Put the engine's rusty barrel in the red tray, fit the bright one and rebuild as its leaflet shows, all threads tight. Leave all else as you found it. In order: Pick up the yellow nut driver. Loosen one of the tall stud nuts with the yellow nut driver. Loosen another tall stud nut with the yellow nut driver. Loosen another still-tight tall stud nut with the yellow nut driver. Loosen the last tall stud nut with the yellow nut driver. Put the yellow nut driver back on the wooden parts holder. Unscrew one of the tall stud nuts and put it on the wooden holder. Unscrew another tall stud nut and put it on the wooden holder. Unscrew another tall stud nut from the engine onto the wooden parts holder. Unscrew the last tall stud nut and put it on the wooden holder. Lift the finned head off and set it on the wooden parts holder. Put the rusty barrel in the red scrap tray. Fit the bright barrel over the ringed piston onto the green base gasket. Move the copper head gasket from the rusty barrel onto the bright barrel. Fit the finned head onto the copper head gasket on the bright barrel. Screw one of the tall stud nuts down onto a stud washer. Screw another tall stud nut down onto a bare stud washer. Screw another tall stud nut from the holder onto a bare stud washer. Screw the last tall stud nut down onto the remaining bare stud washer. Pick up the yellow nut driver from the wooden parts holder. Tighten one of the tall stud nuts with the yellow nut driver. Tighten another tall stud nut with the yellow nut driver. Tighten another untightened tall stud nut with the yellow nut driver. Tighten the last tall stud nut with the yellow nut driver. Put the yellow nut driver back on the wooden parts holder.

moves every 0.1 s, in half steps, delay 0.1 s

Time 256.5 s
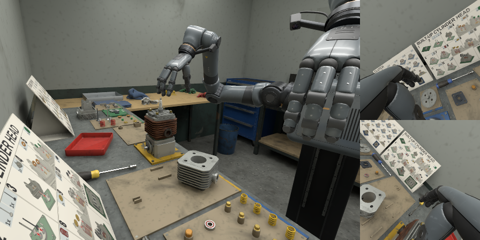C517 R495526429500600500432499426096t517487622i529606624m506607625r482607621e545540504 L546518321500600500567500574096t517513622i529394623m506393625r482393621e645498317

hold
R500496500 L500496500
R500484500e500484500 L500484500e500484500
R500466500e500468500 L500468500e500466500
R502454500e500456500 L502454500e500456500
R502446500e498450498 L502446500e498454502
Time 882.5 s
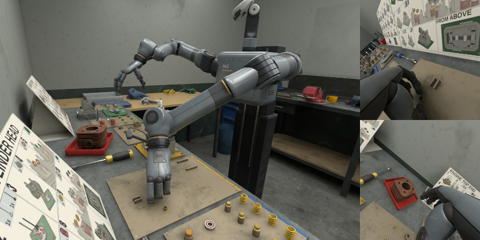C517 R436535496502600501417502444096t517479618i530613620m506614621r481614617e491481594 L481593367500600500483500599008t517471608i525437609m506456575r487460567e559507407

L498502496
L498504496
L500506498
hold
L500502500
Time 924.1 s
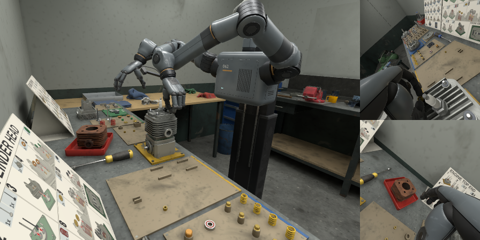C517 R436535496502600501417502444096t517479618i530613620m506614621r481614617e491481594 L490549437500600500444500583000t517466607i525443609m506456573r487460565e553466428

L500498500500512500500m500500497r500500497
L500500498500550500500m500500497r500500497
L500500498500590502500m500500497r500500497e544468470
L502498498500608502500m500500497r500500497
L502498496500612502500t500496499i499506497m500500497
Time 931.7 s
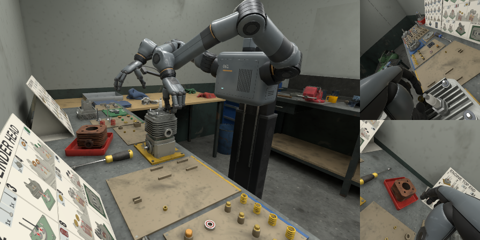C517 R436535496501600501417502444096t517479618i530613620m506614621r481614617e491481594 L490549437500600500443500582006t518470608i525437609m506457574r487460566e553465430

Lt500495500i500505500
hold
L502500498i500506500
Lt500498500i500500499
Lt500502500i500501499
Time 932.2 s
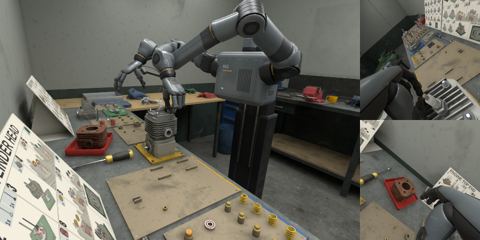C517 R436535496502600501417502444096t517479618i530613620m506614621r481614617e491481594 L490549437500600500443500582000t517466608i525441609m506457574r487460567e553465429

Lt501498498i500504498m500500499r500500499
Lt501494496i500508496m500500497r500500497
L500500500500502500500t501495497
Lt500498499i500504498m500500497r500500497
L500500502500504500500m500500497r500500497
L500500500500530500500m500500497r500500497e512484497
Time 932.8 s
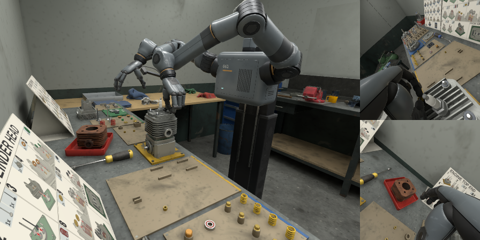C517 R436535496502600501417502444096t517479618i530613620m506614621r481614617e491481594 L490549437500600500445500583000t517466607i525443608m506456570r487460563e553465429

L500500498500572502500m500500497r500500497
L502500498500602502500t501497499i500505498m500500497r500500497
L502500498500612500500t501496498i500506497m500500497e562470453
L500500496500612500500t501495498i500507496m500500497r500499498
L498500498500612502500t501494497i500507495e577490439
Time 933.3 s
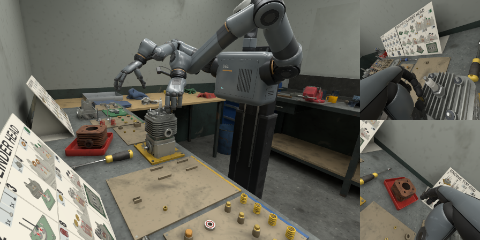C517 R436535496502600501417502444096t517479618i530613620m506614621r481614617e491481594 L490549436500600500519500598000t518466606i525443609m506456566r487460559e563459422

L498500498500612502500t501492497i499508495m500499498r500499499
L498500498500612500500r500499499e581512437
L500500498500588500500t501491497i499510495m500499499r500499499
L500500498500542502500r500499499
Lr500499499
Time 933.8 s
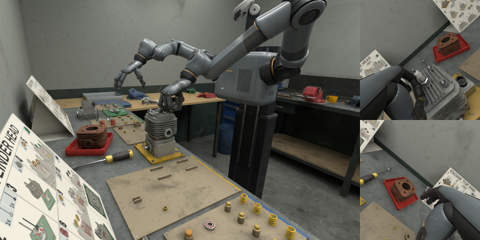C517 R436535496502600501417502444096t517479618i530613620m506614621r481614617e491481594 L489549436500600499590500543000t517465607i525443609m506455563r487458557e583460406

L500500498502500500500i499510494
hold
hold
L502502498500496500500t501496498i500505497
L502502498500484500500t500499500i500501500
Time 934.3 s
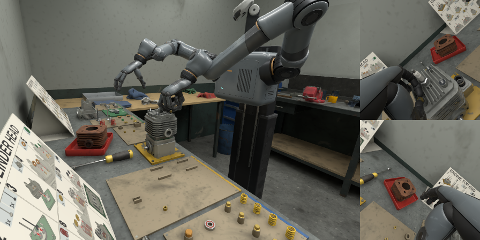C517 R436535496502600501417502444096t517479618i530613620m506614621r481614617e491481594 L489549436500600500590500544000t517465607i525443609m506455563r486457556e583460406

L502502498500446500500t500501500i500499500e464486527
L502502500500408500500t500502500i500498500
L502502502500392498500t500503500i500497500e421488563
L502500504500388498500t500503500i500497500
L500498506498388498500t500504500i500497500
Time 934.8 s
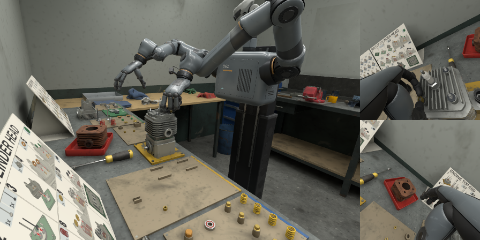C517 R436535496502600501417502444096t517479618i530613620m506614621r481614617e491481594 L490549436500600501531500595004t517468607i525440610m506455563r486457556e568458418

L500500506500388498500t500502500i500497500m500500501r500501501e427522560
L500500506500388498500m500501505r500501505
L500500506500396498500m500500506r500501505
L500500504500434498500t501500501m500500506r500501505
L500500502i500500499m500500506r500501505
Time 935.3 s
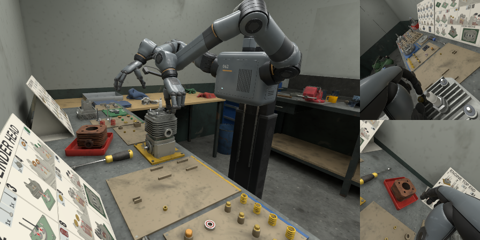C517 R436536496502600501417502444096t517479618i530613620m506614621r481614617e491481594 L490549437500600500444500583007t517470607i525437610m506456569r487459561e553465429

L500500500500496500500m500501505r500501505
L502500500
hold
Lr500500501
hold
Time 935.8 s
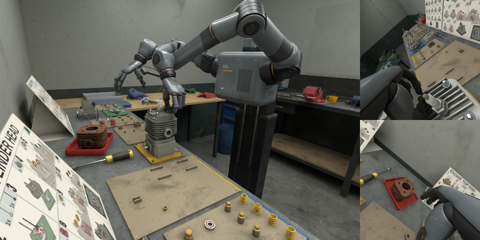C517 R436535496502600501417502444096t517479618i530613620m506614621r481614617e491481594 L490550437500600500443500582007t517470608i525438609m506457574r487460566e553466430

Lt500495500i500505500
L500498500
Li500505500
L500500500500502500500t500497500i500505500
Li500499500
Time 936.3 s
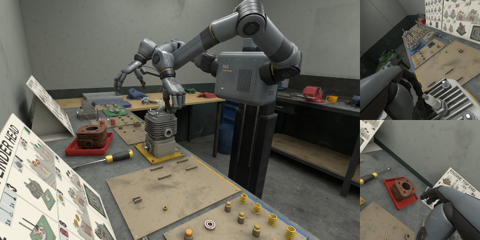C517 R436535496502600501417502444096t517479618i530613620m506614621r481614617e491481594 L490549437500600500443500582000t517466608i525443609m506457574r487460567e553466430

Lt500502499i500501499
Lt501498498i500504498m500500499r500500499
L500500500500502500500t501495497i500508496m500500497r500500497
Lt500497499i499505498
L498500502500504500500t500497499m500500497r500500497
L498500500500530500500t501496498i500505497m500500497r500500497
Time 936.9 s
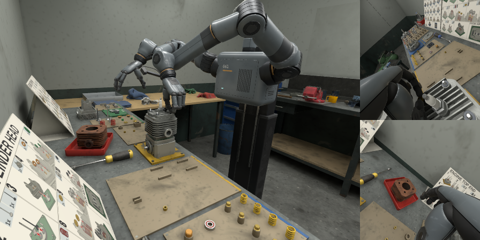C517 R436535496502600501417502444096t517479618i530613620m506614621r481614617e491481594 L490549437500600500444500583000t517465607i525443609m506457572r487460564e553465429

L500500498500572500500i500506497m500500497r500500497e532470479
L502500498500602502500t501496498i500506496m500500497r500500497
L502500496500612502500t501495498i499507496m500500497r500500497
L500500496500612500500t501494497i499508495m500500497e572478446
L500500496500612500500t501493497i499508495m500500497r500499498
